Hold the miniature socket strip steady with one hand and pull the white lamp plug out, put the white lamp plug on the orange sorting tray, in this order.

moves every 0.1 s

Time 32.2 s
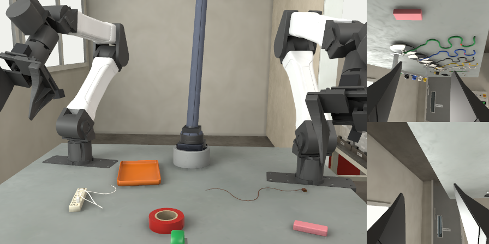C512 R409537438478574437598514483075 L568548392463569438580489441075

R500500500500500500491 L500500500500500500494
R502501499500501498500 L494500501500501500500
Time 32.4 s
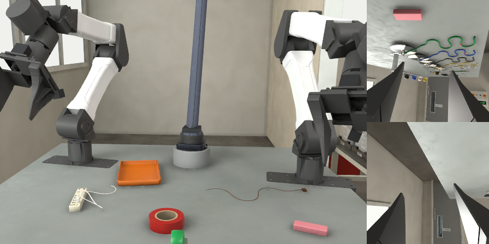C512 R409537438478574437598514483066 L568548392463569438580489440069

R505503498500503495482 L485500503501503500494
R509506497500506491500 L471500505501505499500
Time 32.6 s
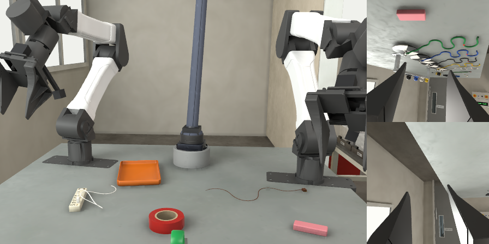C512 R410537438479575437597512481057 L565548393462570440578490439063

R514509495500509487491 L457500506501508499494
R519512494501511484500 L445500507501510498500
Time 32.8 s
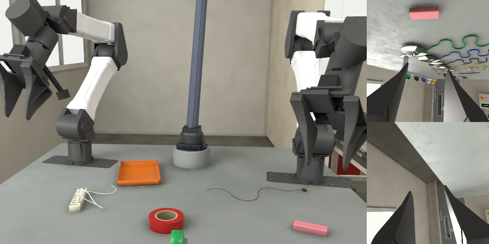C512 R412539437481576438597504475048 L557548394459571442575490434057

R523514493501513481491 L437500509502511498494
R525515492501514479500 L431501511503511498500
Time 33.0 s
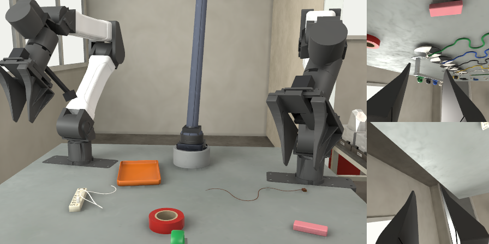C512 R416540436485578440594494468039 L546549396456573447570490429051

R526515492501515478491 L429499510502511499494
R526515491501515478500 L427498510501512499500
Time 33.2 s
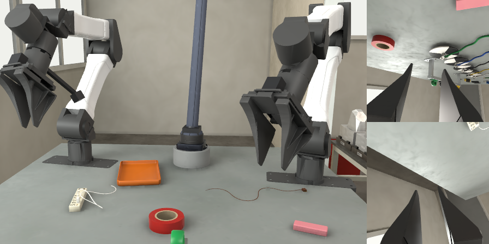C512 R420543435489580441590482459030 L534549398454574451565491424045

R527514491501515478491 L426498510501512499493
R526513492501515478500 L426500511502512499500
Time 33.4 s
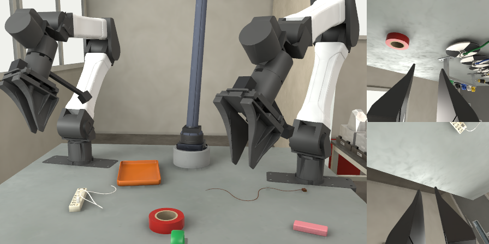C512 R425545433494582443582471451021 L522549399451575456559491420038

R526513492501515478492 L426501511503512499494
R526514492501515478500 L426503511503512499500
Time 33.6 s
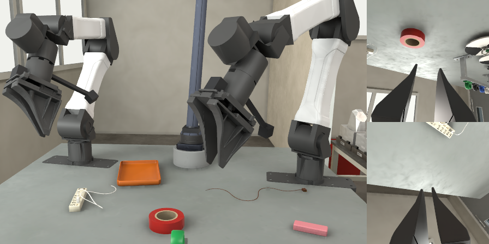C512 R429547432500582443573462444013 L510550401449576461553492415032

R526515491500515478494 L426504511502512499494
R526516491500515478500 L426506512502513499500
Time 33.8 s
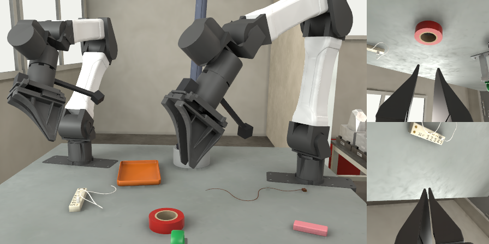C512 R433549431505582443562453438004 L498550403446577466546493412026

R524517491500515478495 L425507511503513499500
R523518491500514478500 L425509511503513499500
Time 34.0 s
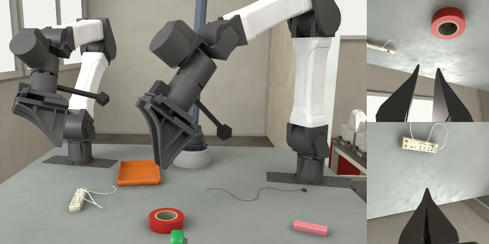C512 R437552429510581443550446432000 L485551405445578471539494408026

R522519491500514479500 L427512512504514498500
R520519491500514479500 L432516513504515497500
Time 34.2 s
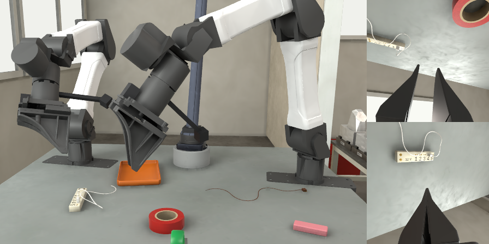C512 R440555428515580442537441428000 L473553406443579477532496405026

R518519491501513481500 L438519513504515497497
R515518493500511483500 L448521512504514497500
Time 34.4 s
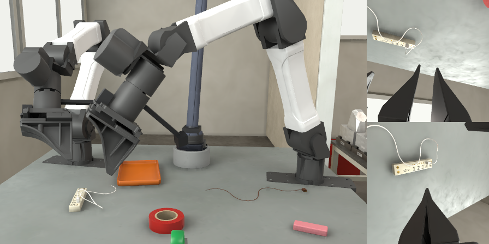C512 R443558426519578441525438426000 L462556408442580484523497403023

R513517494500509486500 L458521510504512497500
R510515496501507489500 L469519507503510497500
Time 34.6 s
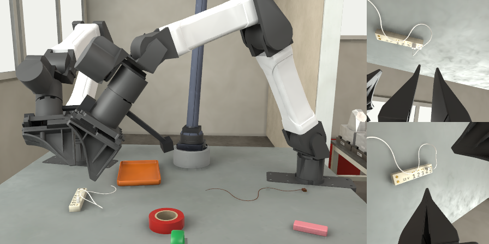C512 R444560425521576439516436425000 L456559409442581489517499401023

R508511497501505491500 L478516505502508498500
R505508499 L486511504
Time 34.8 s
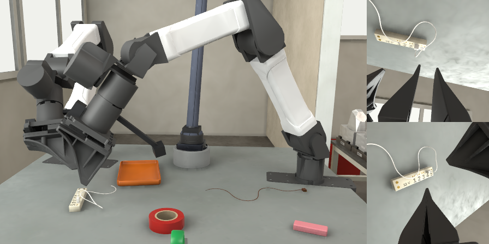C512 R445562424523576439510436424000 L452561409442581492513500401023

hold
hold
